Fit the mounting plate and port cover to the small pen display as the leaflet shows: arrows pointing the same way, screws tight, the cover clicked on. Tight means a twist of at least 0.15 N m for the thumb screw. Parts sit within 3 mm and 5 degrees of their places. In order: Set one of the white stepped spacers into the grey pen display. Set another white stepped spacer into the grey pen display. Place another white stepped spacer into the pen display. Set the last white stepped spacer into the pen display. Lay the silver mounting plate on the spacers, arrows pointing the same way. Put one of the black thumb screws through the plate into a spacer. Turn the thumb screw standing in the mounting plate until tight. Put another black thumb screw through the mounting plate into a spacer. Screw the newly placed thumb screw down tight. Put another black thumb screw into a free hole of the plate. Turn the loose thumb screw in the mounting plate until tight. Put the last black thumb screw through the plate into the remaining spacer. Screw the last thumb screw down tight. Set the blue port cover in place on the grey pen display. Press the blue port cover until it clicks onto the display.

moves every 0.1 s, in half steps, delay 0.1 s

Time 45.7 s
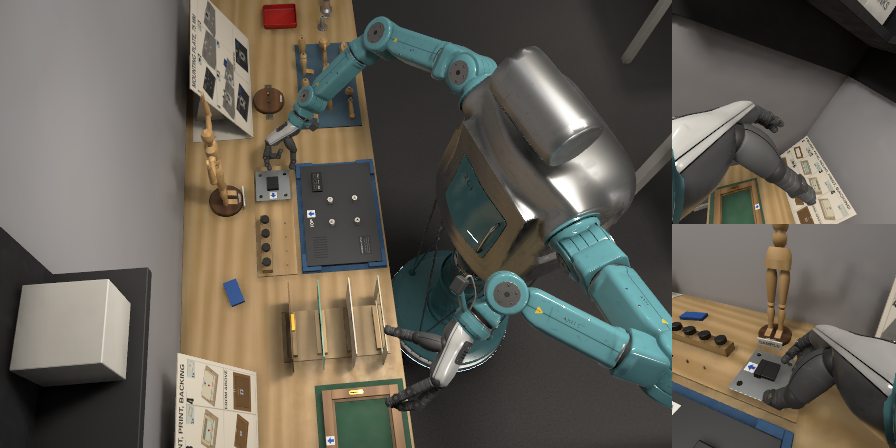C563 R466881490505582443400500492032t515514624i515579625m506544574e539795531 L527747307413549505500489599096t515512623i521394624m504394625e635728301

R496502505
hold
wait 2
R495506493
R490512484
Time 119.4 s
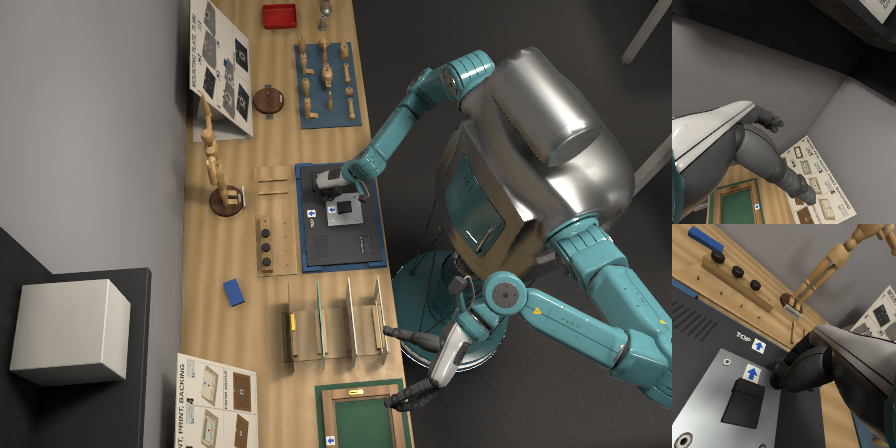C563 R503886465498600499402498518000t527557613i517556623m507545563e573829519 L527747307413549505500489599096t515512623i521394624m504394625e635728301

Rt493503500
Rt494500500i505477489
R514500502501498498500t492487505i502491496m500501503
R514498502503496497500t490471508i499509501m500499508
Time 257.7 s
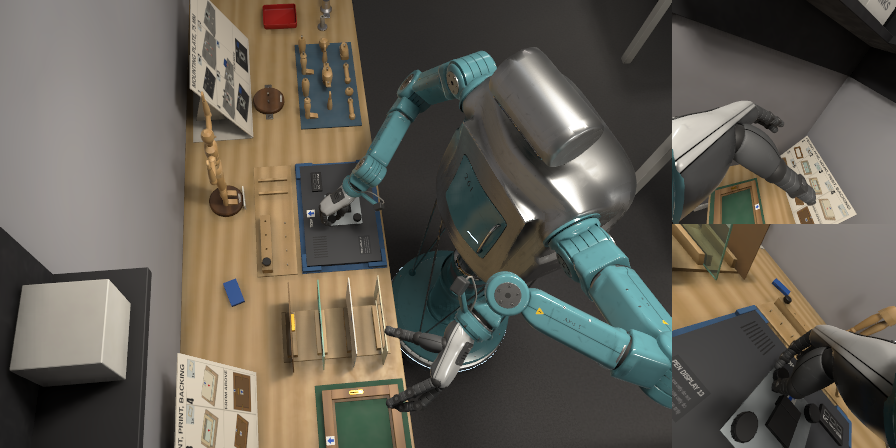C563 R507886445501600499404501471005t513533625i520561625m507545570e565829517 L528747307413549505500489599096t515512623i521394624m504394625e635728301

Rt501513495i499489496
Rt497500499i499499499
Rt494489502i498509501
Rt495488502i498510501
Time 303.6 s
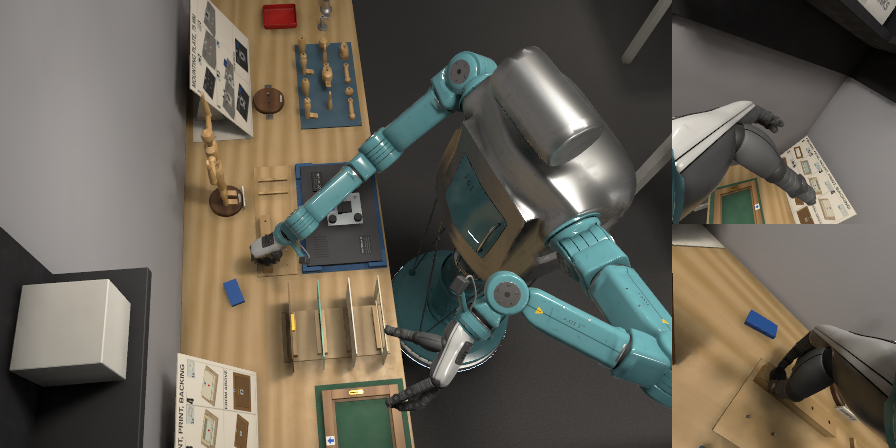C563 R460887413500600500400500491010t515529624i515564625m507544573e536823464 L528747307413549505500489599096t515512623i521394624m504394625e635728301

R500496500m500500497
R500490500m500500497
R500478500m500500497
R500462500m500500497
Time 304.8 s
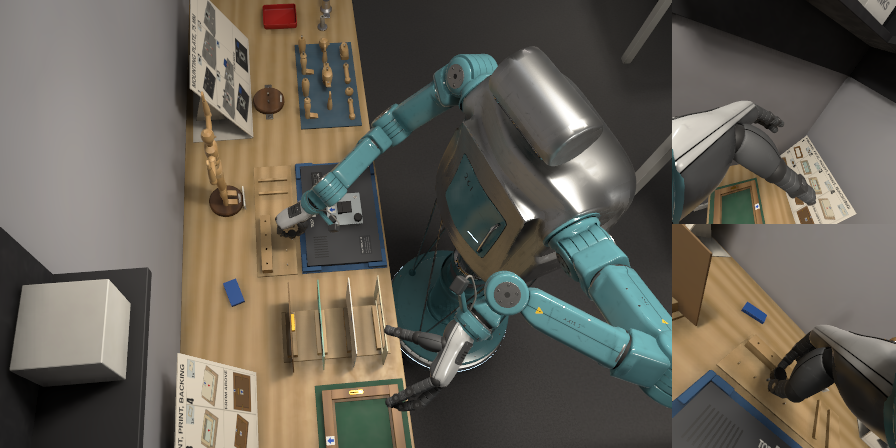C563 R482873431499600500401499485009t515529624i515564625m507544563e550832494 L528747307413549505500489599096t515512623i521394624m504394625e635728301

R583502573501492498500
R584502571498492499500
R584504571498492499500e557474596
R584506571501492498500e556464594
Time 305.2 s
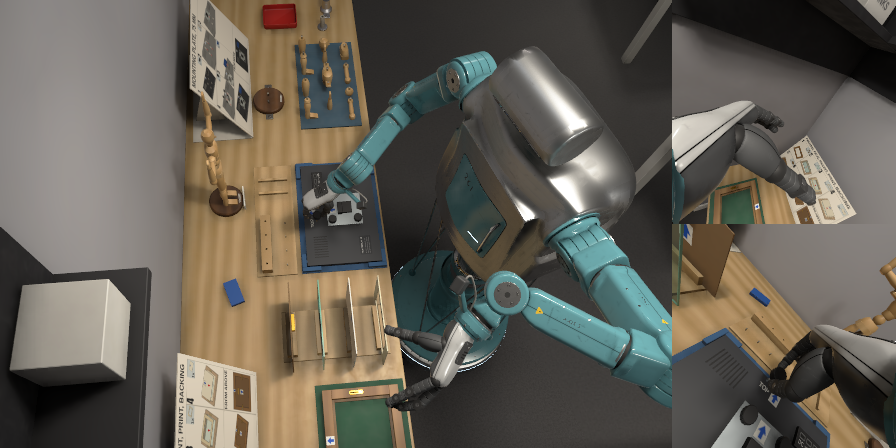C563 R499873446500600499402499479009t515529624i515564625m507544563e563829514 L528747307413549505500489599096t515512623i521394624m504394625e635728301

R582506570501492498500e555456591
R581506571501492498500
R578510569501492498500
R573518562500494500500
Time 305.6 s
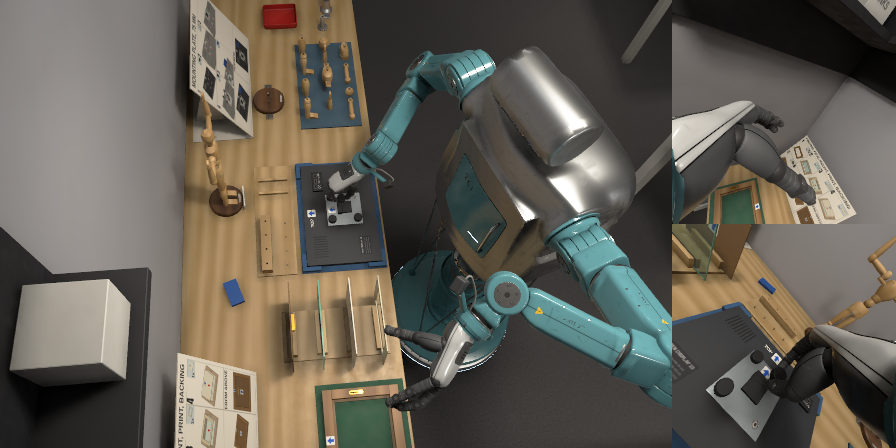C563 R516874461500600500404500473009t515529624i515564625m507544563e574819532 L528747307413549505500489599096t515512623i521394624m504394625e635728301

R554524545500496500500
R527526524
R506520508
hold
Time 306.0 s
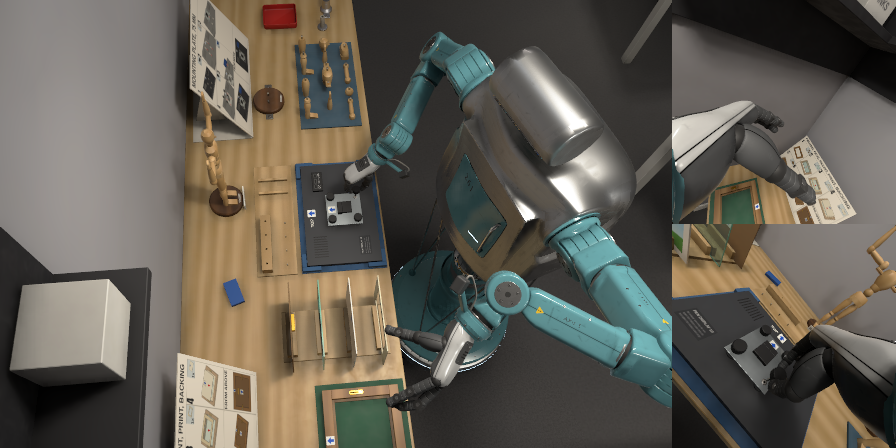C563 R524879467500600500404500471009t515529624i515564625m507544563e581814537 L528747307413549505500489599096t515512623i521394624m504394625e635728301

R500502500
hold
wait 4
R500502500500500497500
R498504499501500496500
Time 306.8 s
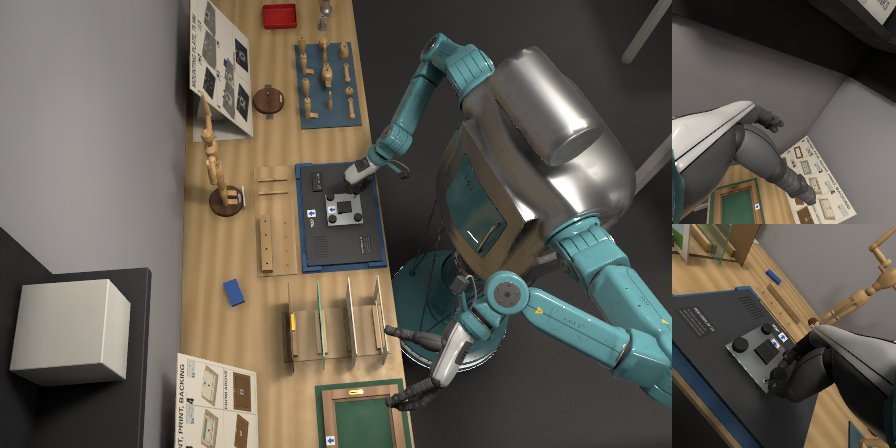C563 R524879467501600500404501471009t515529624i515564625m507544563e581814537 L528747307413549505500489599096t515512623i521394624m504394625e635728301

R497506500501500496500
R498508499
R500510500
R500512500
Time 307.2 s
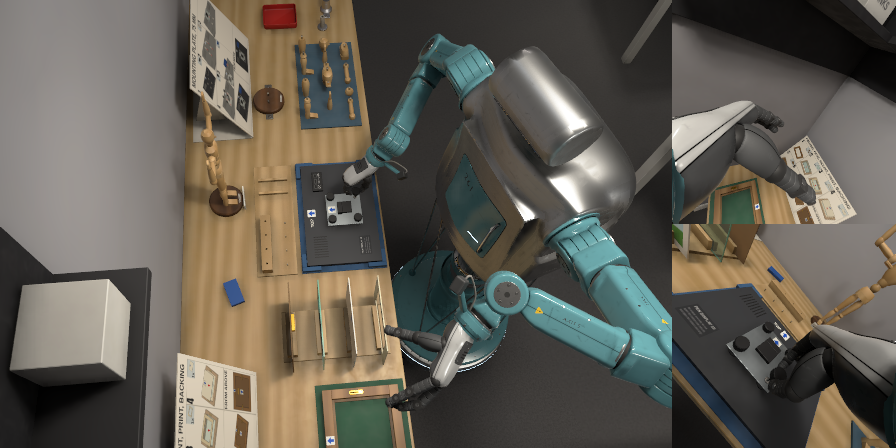C563 R523881466502600500404503471009t515529624i515564625m507544563e580815536 L528747307413549505500489599096t515512623i521394624m504394625e635728301

R500512500
R500512500
R501512498
R500512500
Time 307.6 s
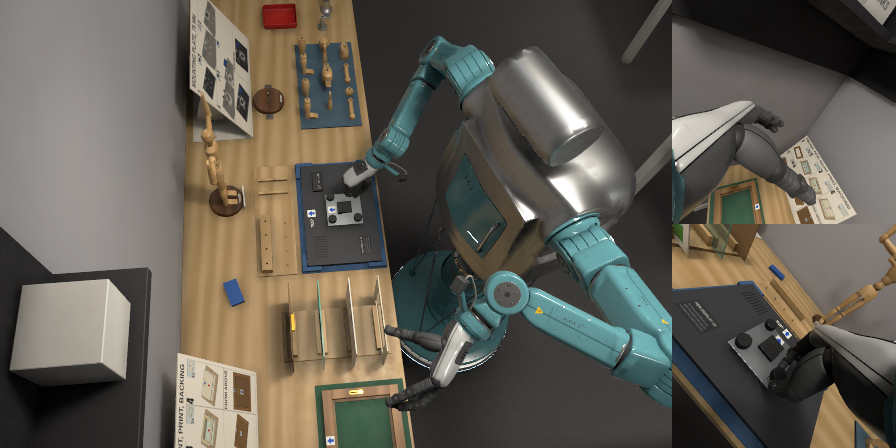C563 R524883466502600501404503471009t515529624i515564625m507544563e580816535 L528747307413549505500489599096t515512623i521394624m504394625e635728301

R500510500
R500508500
R500506500
hold
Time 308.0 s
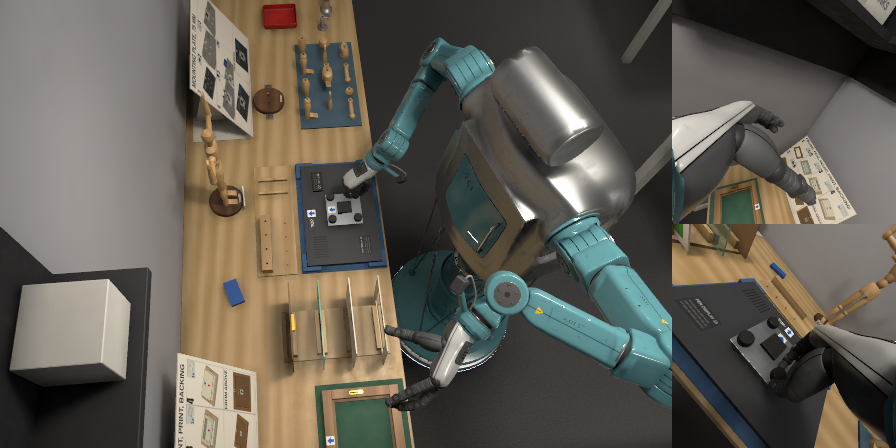C563 R523885466502600501404503471009t515529624i515564625m507544563e581816535 L528747307413549505500489599096t515512623i521394624m504394625e635728301

hold
Rt501513496
Rt500502499i500498499m500500502
Rt500495500i500505500m500500503
Rt497496500i504504500
Rt491499500i509501500m500500502
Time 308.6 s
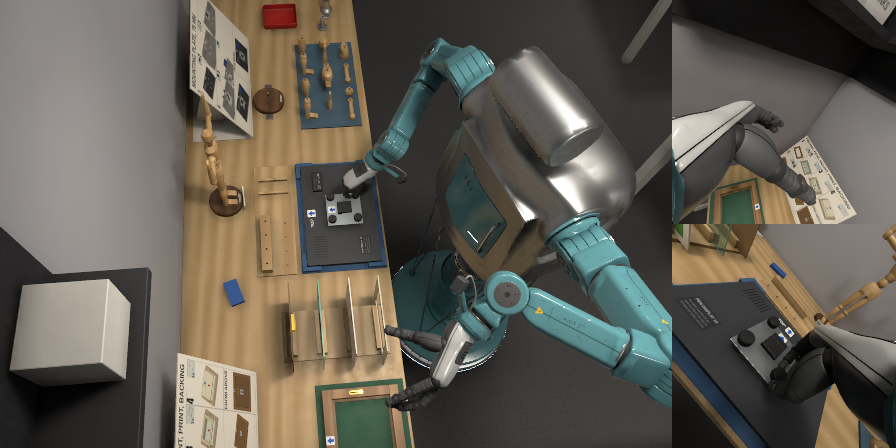C563 R524885466503600500404503471014t515526624i516567625m507544565e581816535 L528747307413549505500489599096t515512623i521394624m504394625e635728301

Rt486504500i513496500m500500502
Rt486507500i512493500
Rt493508500i506493500m500500502
Rt503510500i500491499
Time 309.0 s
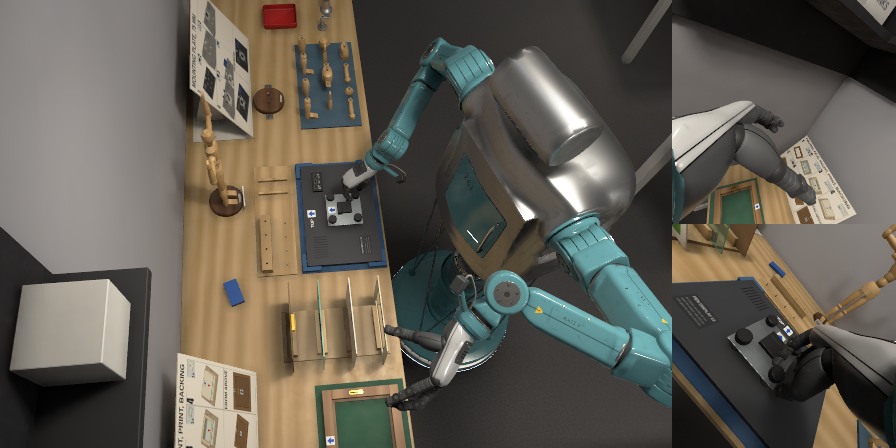C563 R523885467502600501404502472006t499532624i529561625m507544567e581816535 L527747308413549505500489599096t515512623i521394624m504394625e635728301

Rt510513499i495487497
Rt511513498i494486495m500500501
Rt511507499i494489496
Rt512507499i494490496
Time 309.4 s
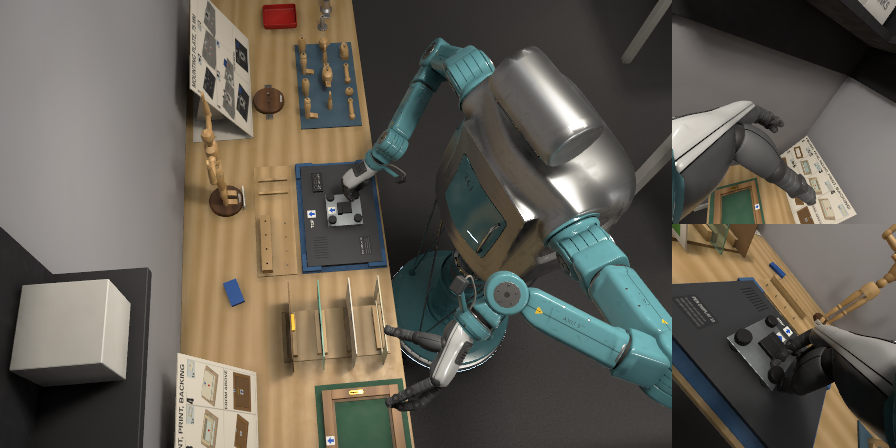C563 R523885467502600501404502472000t503537624i528559625m507544569e581816535 L527747307413549505500489599096t515512623i521394624m504394625e635728301

Rt513507498i494490495
Rt513508497i494489495m500500501
Rt513509496i494489495
Rt513510496i494488495
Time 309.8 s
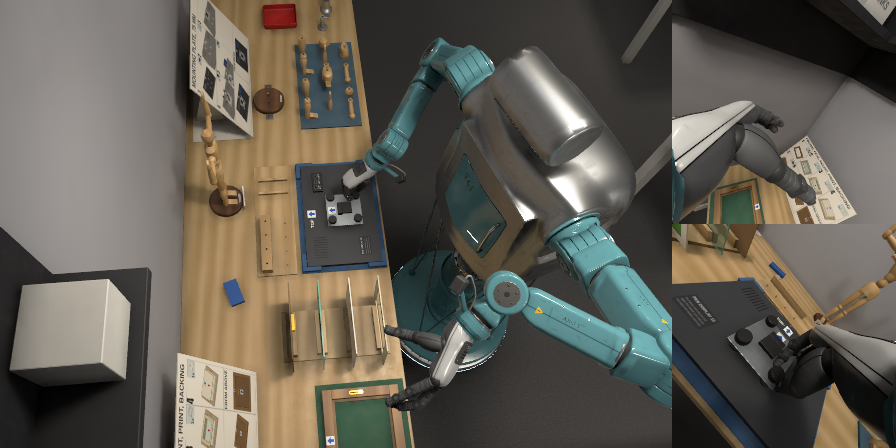C563 R523885467502600501404502472005t506533624i523562625m507544569e581816535 L527747307413549505500489599096t515512623i521394624m504394625e635728301

Rt513512496i495487495
Rt512513496
Ri499486496
Rt506497500i499503500
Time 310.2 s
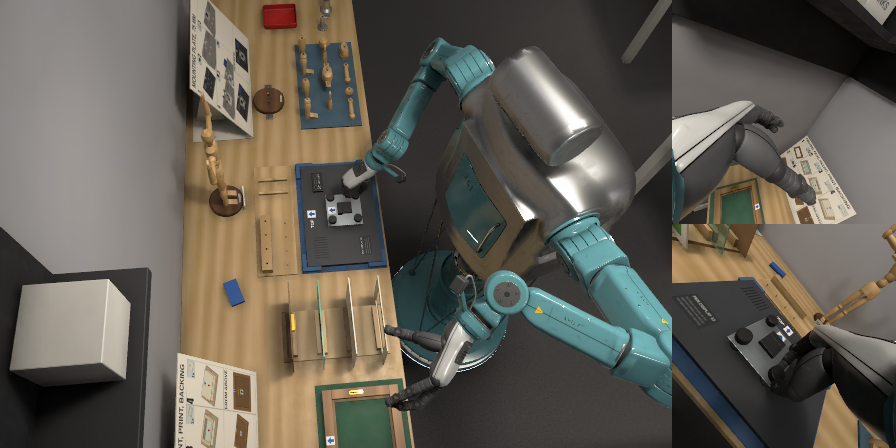C563 R523885467502600501404502472008t513530624i515563625m507544570e581816535 L527747307413549505500489599096t515512623i521394624m504394625e635728301

Rt504494500i499505500
Rt501495500i500504500
Rt494498500i506501500
Rt487502500i512498500
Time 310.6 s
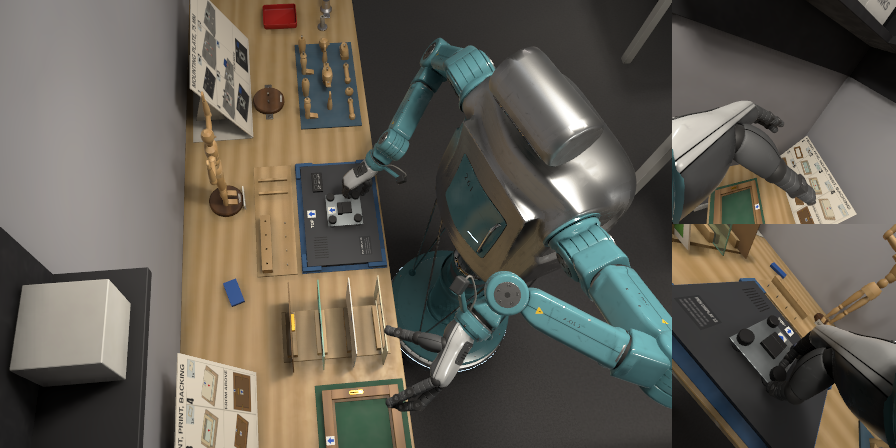C563 R524885466502600501404503471015t514525624i516568625m507544570e581816535 L528747307413549505500489599096t515512623i521394624m504394625e635728301

Rt485506500i515494500
Rt489508500i510493500
Rt498510500i503491499
Rt507513499i497489498
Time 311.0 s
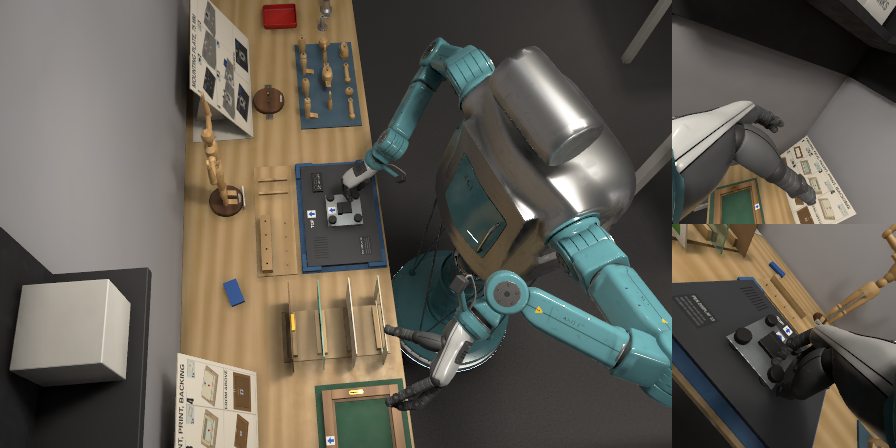C563 R523885467502600501404502472004t500533624i530561625m507544570e581816535 L527747308413549505500489599096t515512623i521394624m504394625e635728301

Rt511514498i494486496
Rt511507499i494489496
hold
Rt511504499i494490496
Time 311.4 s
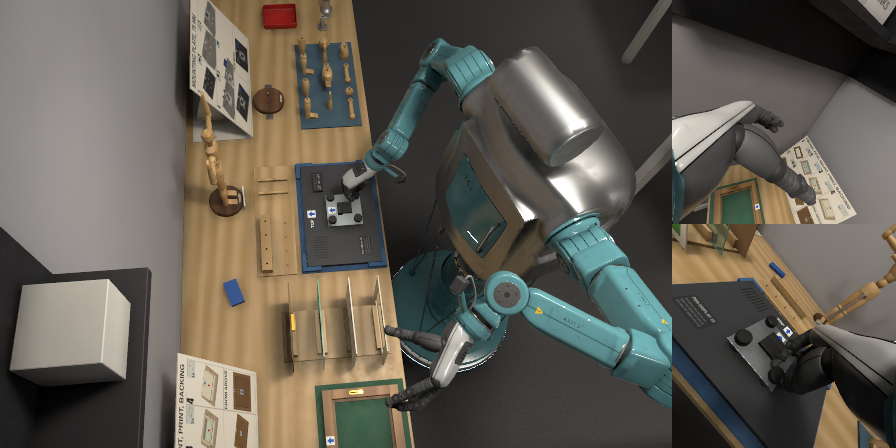C563 R523885467502600501404502472000t504538624i527559625m507544570e581816535 L527747307413549505500489599096t515512623i521394624m504394625e635728301

Rt512505498i494490496
Rt513506497i494489495
Rt513508497i494489495
Rt513510496i495488495
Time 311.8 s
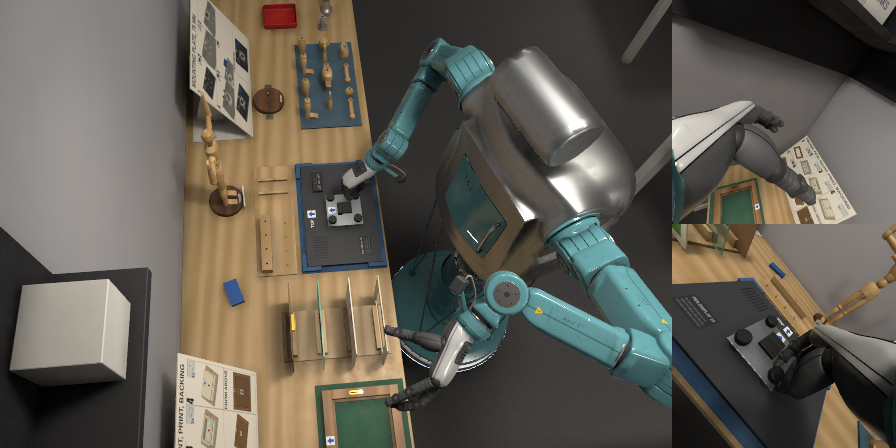C563 R523885467502600501404502472004t507534624i521562625m507544570e581816535 L527747307413549505500489599096t515512623i521394624m504394625e635728301

Rt512511496i496487495
Rt511513496
Rt506497500i498501500
Rt504495500i499504500
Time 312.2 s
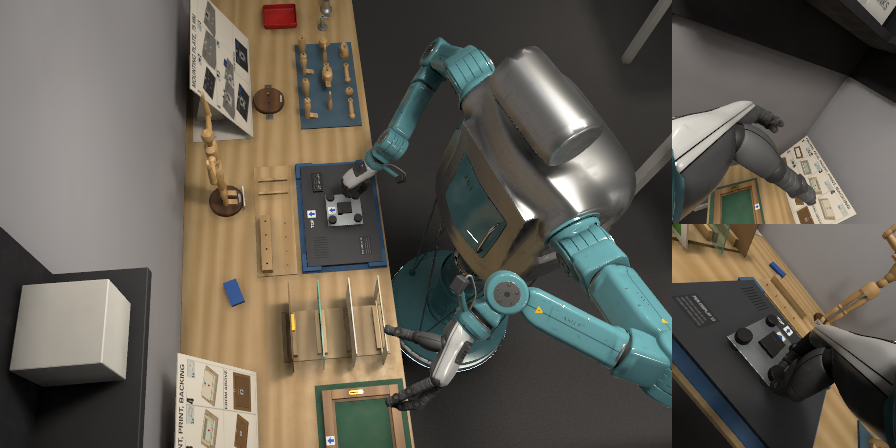C563 R523885467502600501404502472009t514530624i515564625m507544570e581816535 L528747307413549505500489599096t515512623i521394624m504394625e635728301

Rt503495500i500505500
Rt497497500i504503500
Rt489500500i510499500
Rt485505500i514495500
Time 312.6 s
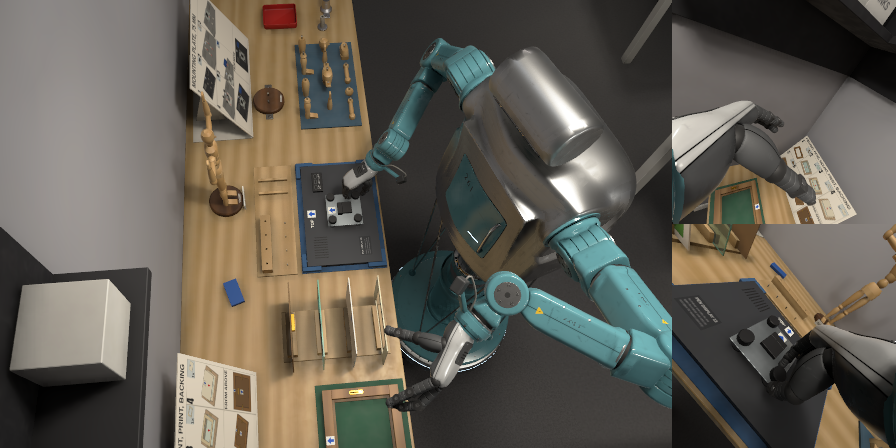C563 R524885466502600500404503471015t512525624i520568625m507544570e581816535 L528747307413549505500489599096t515512623i521394624m504394625e635728301

Rt486507500i512493500
Rt494509500i505492499
Rt504511499i499490498
Rt510514498i494487496
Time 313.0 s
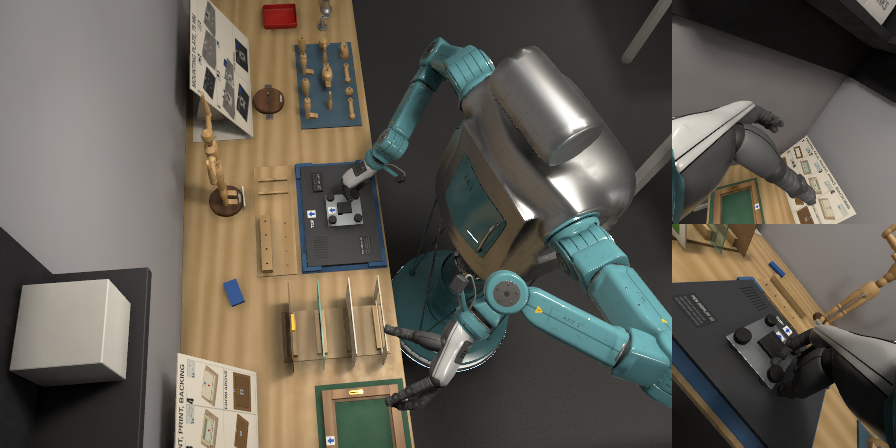C563 R523885467502600501404502472002t501535624i529560625m507544570e581816535 L527747307413549505500489599096t515512623i521394624m504394625e635728301

Rt512509499
hold
Rt512506499i495490496
Rt512507498i494489496
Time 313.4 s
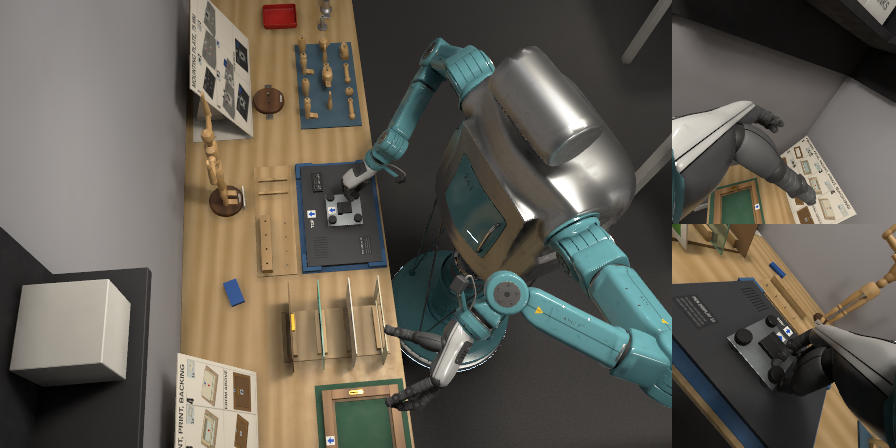C563 R523885467502600501404502472001t503536624i527560625m507544570e581816535 L527747307413549505500489599096t515512623i521394624m504394625e635728301

Rt513508497i493489495
Rt514509496i494489495
Ri495488495
Rt513512496i496487496
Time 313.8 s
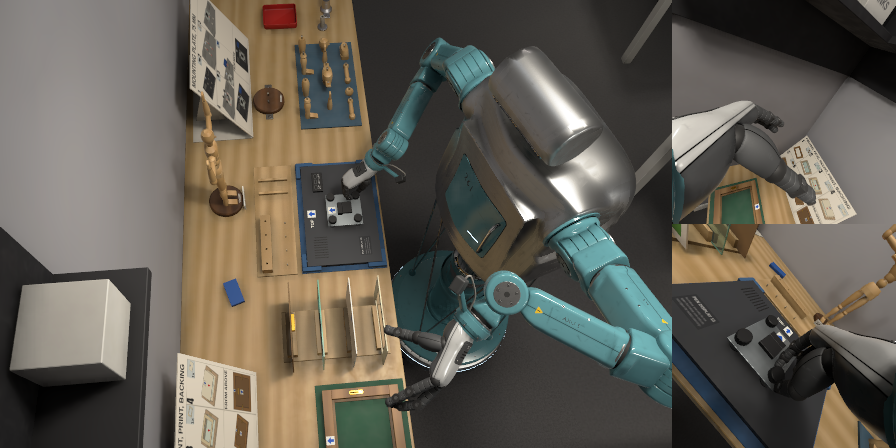C563 R523885467502600501404502472007t508532624i520563625m507544570e581816535 L527747307413549505500489599096t515512623i521394624m504394625e635728301

hold
Rt507499500i497501500
Rt505496500i498503500
Rt504495500i499505500
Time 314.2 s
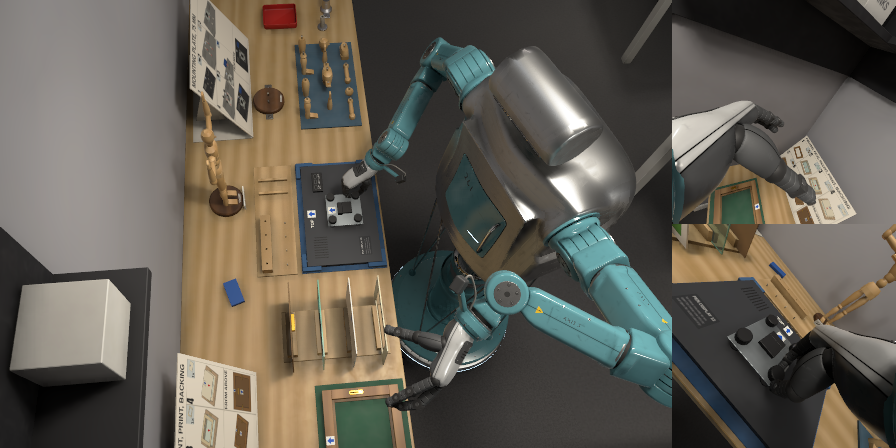C563 R523885467502600501404502471011t515528624i515565626m507544570e581816535 L528747307413549505500489599096t515512623i521394624m504394625e635728301

Rt499496500i501503500
Rt492499500i508501500
Rt486503500i513497500
Rt485507500i514493500
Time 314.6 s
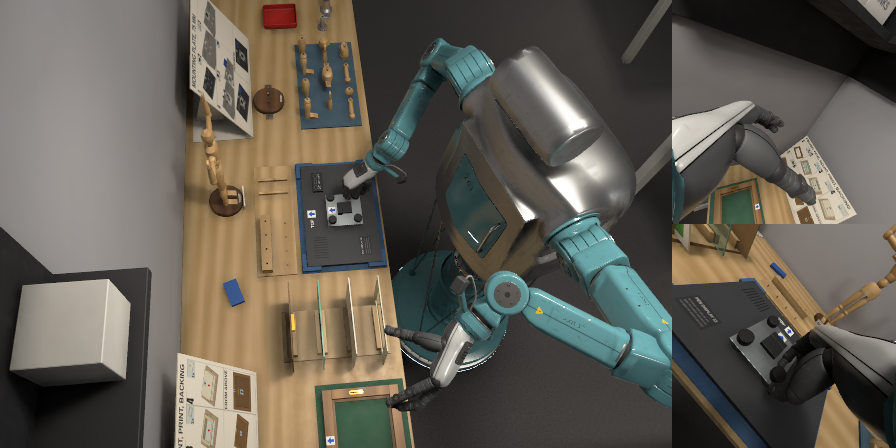C563 R524885466503600500404503471015t509526624i522568626m507544570e581816535 L528747307413549505500489599096t515512623i521394624m504394625e635728301

Rt491508500i509492499
Rt500511499i501490498
Rt508513499i495488497
Rt511514498i493486496
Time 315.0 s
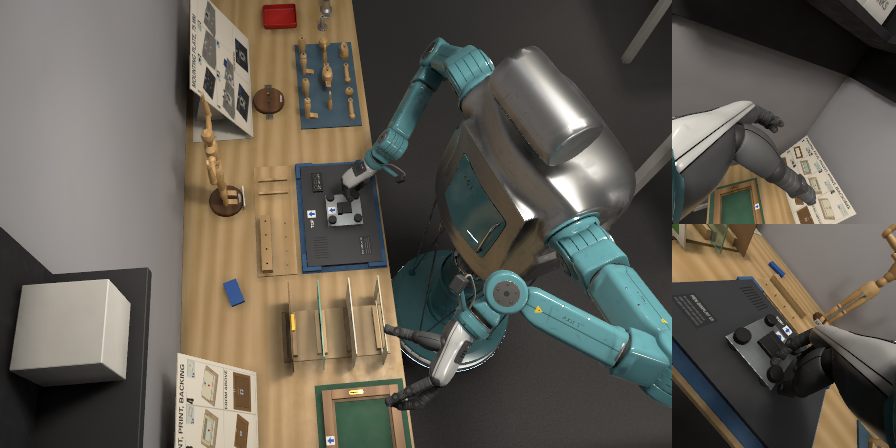C563 R523885467502600501404502472000t502537624i529559625m507544570e581816535 L527747307413549505500489599096t515512623i521394624m504394625e635728301

Rt511507500i494489497
Rt512507499i495490496
Rt513507498i495490495
Rt513508497i494489495
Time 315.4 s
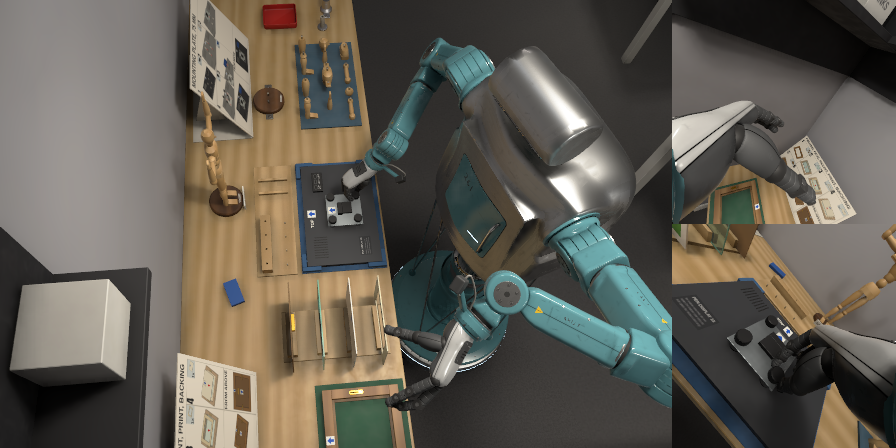C563 R523885467502600501404502472001t504536624i526560626m507544570e581816535 L527747307413549505500489599096t515512623i521394624m504394625e635728301

Rt513509497i494489495
Rt514510496i494488495
Ri495487495
Rt513513496
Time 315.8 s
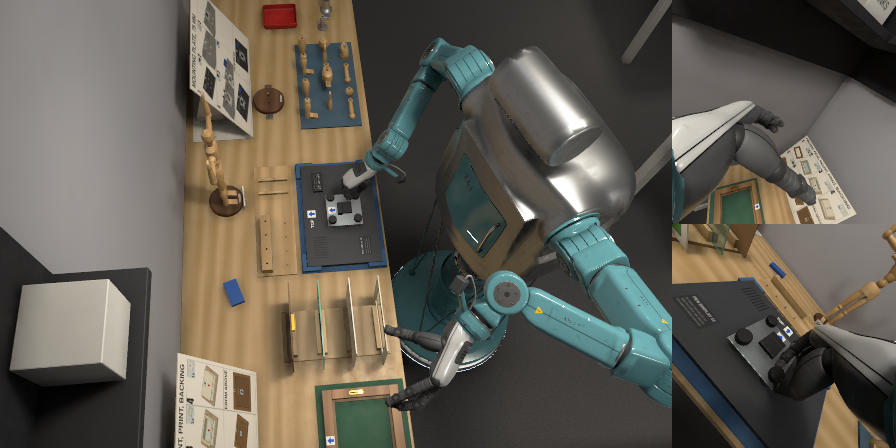C563 R523885467502600501404502472007t509531624i518563625m507544570e581816535 L527747307413549505500489599096t515512623i521394624m504394625e635728301

Ri499486496
Rt506498500i499502500
Rt504495500i499505500
Rt503495500
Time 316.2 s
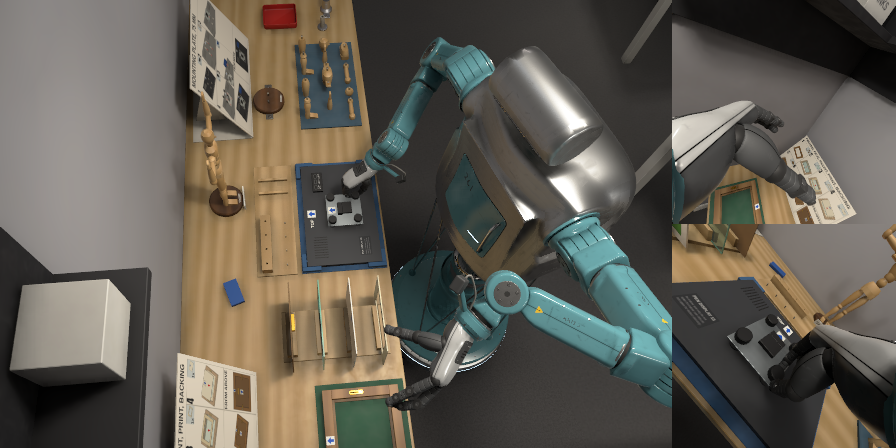C563 R523885467502600501404502471012t515528624i515566625m507544570e581816535 L528747307413549505500489599096t515512623i521394624m504394625e635728301

Rt496497500i505502500
Rt488501500i511498500
Rt484506500i515494500
Rt487508500i511492500
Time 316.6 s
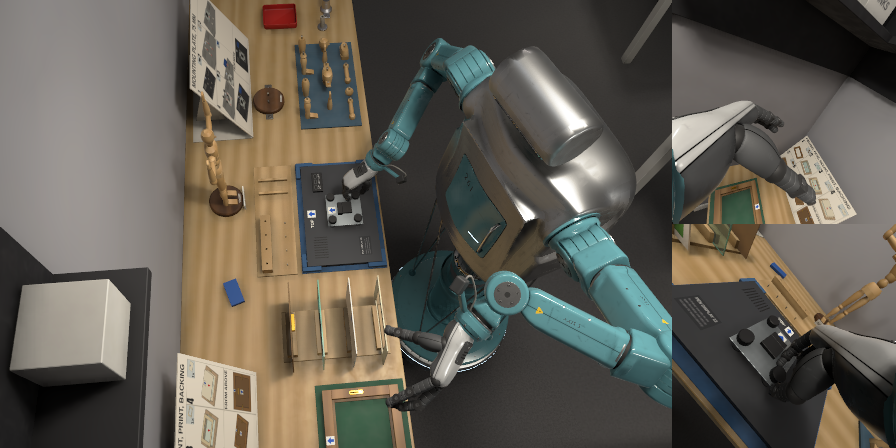C563 R524885467502600501404503471012t505527624i525565625m507544570e581816535 L528747307413549505500489599096t515512623i521394624m504394625e635728301

Rt496509499i504492499
Rt506512499i498490498
Rt511514498i494486496
Rt511508499i494489496
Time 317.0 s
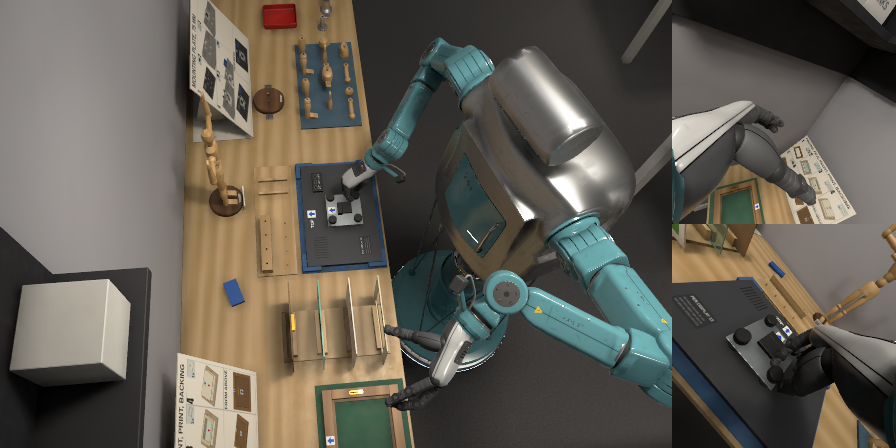C563 R523885467502600501404502472000t503538624i529559625m507544570e581816535 L527747307413549505500489599096t515512623i521394624m504394625e635728301

Rt510505499
Rt511505499i494490496
Rt512506498
Rt513507497i494489495
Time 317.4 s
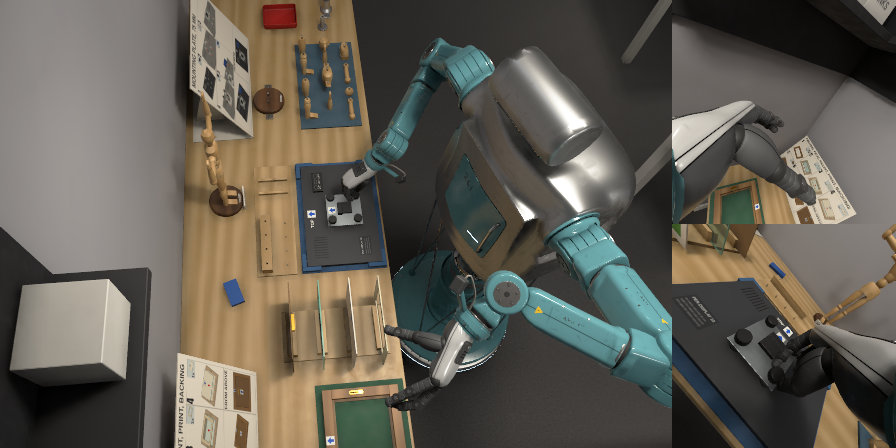C563 R523885467502600501404502472001t504536623i525560625m507544570e581816535 L527747307413549505500489599096t515512623i521394624m504394625e635728301

Rt513508497i494489495
Rt513509497i494488495
Rt513511496
Ri498486496
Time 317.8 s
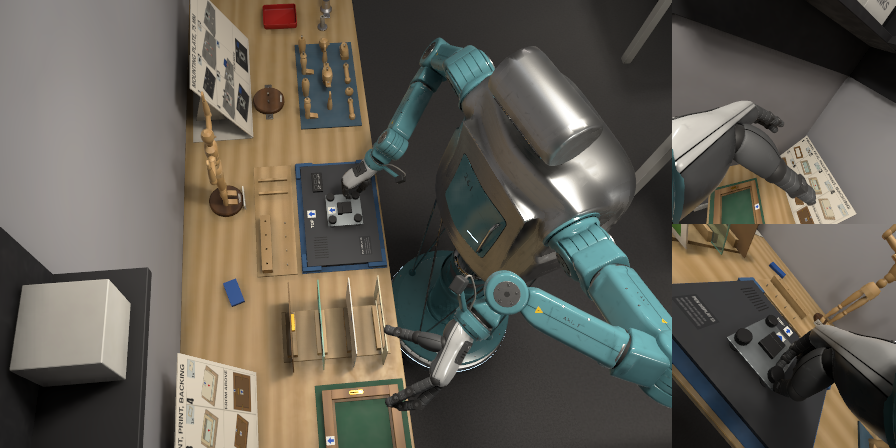C563 R523885467502600501404502472007t510532624i517563625m507544570e581816535 L527747307413549505500489599096t515512623i521394624m504394625e635728301

Rt506498500i498501500
Rt505495500i499504500
Rt504495500i500505500
Rt499496500i503503500
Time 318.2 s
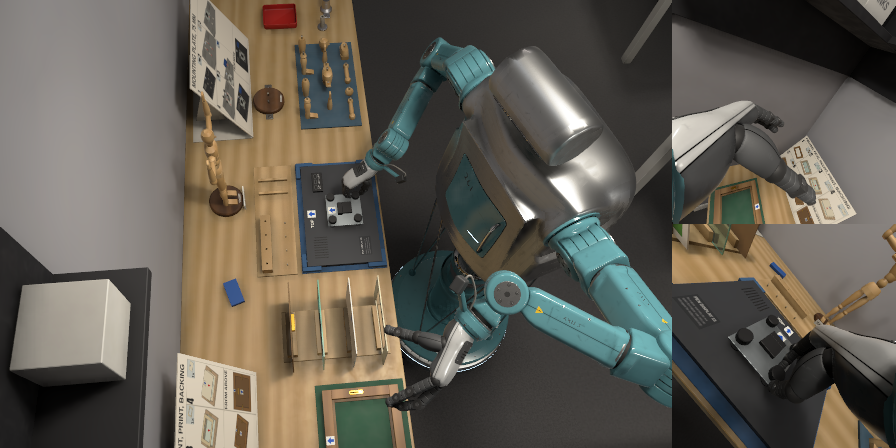C563 R524885466502600500404502471014t516527624i515567625m507544570e581816535 L528747307413549505500489599096t515512623i521394624m504394625e635728301

Rt490499500i508500500
Rt485504500i513496500
Rt485508500i513493500
Rt492509500i507492499
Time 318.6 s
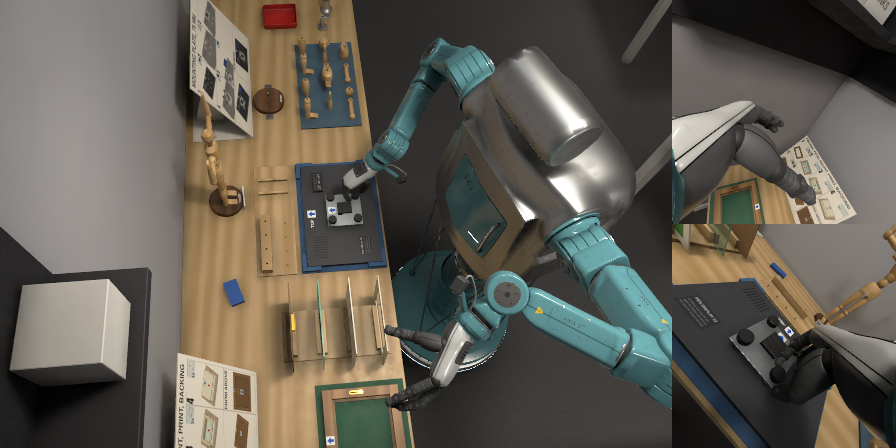C563 R523885467502600501404502472010t502528624i527564625m507544570e581816535 L528747307413549505500489599096t515512623i521394624m504394625e635728301

Rt502511499i500490498
Rt510513498i495487496
Rt511513498i494486496
Rt511506500i494489497
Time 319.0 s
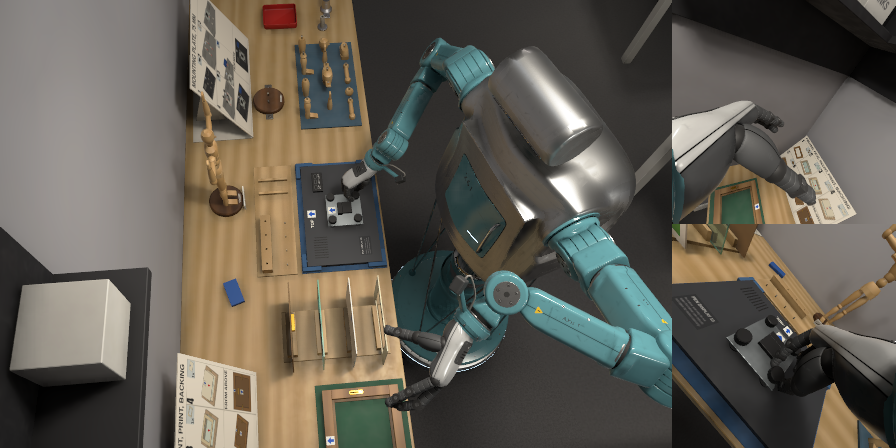C563 R523885467502600501404502472000t502537623i528559625m507544570e581816535 L527747307413549505500489599096t515512623i521394624m504394625e635728301

Rt512506499i494490496
Rt513507498i494490495
Rt513508497i494489495
Rt513509497i494489495
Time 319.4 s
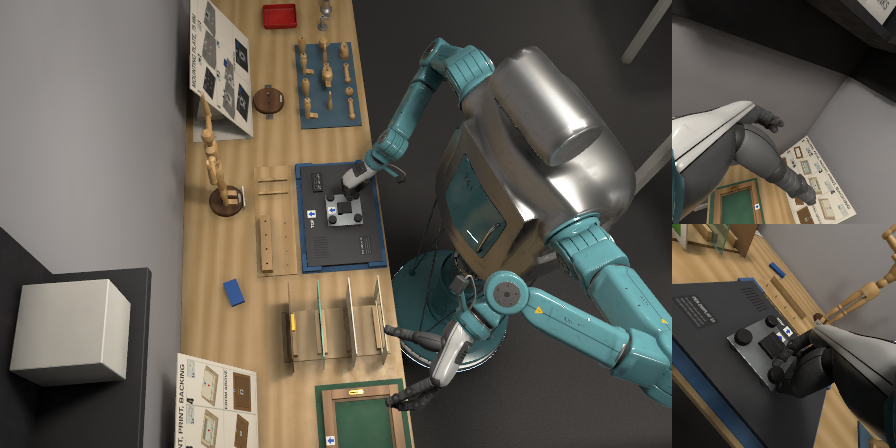C563 R523885467502600501404502472003t505534624i524561625m507544570e581816535 L527747307413549505500489599096t515512623i521394624m504394625e635728301

Rt514510496i494488495
Ri495487495
Rt512513496
Rt510514496i500486496
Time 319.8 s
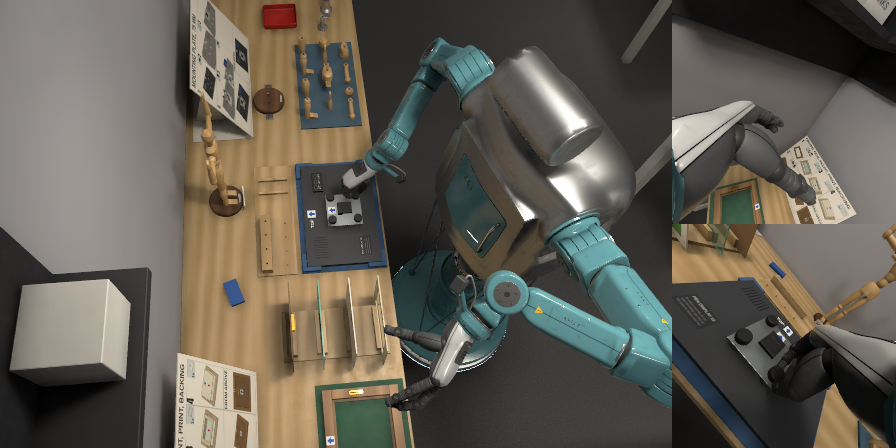C563 R523885467502600501404502472008t511530624i516563625m507544570e581816535 L527747307413549505500489599096t515512623i521394624m504394625e635728301

Rt505497500i499503500
Rt504495500i499505500
Rt502495500i500505500
Rt494498500i506502500
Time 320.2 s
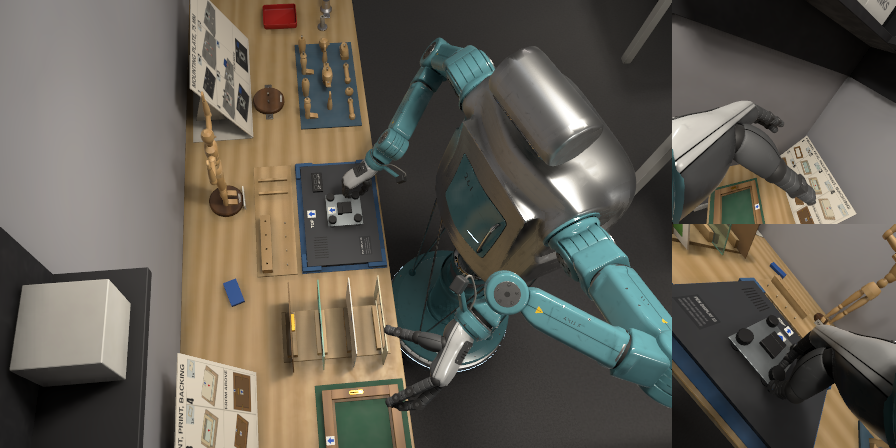C563 R524885466502600500404502471014t516526624i515568625m507544570e581816535 L528747307413549505500489599096t515512623i521394624m504394625e635728301

Rt487502500i512498500
Rt485506500i515493500
Rt489508500i510492500
Rt498510500i502491499
